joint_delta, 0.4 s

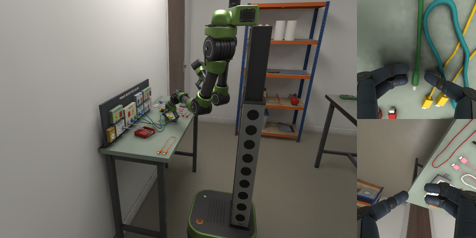R joints 43 -5 136 -53 -115 -100, 253 -521 1052, 10 -28 -95, 85 52 -7, 27, tips 0 -22 130, 12 22 130, -12 21 131. L joints -54 19 74 -30 -62 -128, 452 -211 860, 3 -5 -100, 98 -18 4, 26, tips 0 22 129, 12 -21 130, -12 -21 130. Torso joints 703. Base. Camera -9 1380 1544, 23 -90 -37, -97 -24 0

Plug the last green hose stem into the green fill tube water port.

R500501499500500500499t500500500i500501500m500501500 L500501492499506504493t500496500i500504501m500504500 B500500500
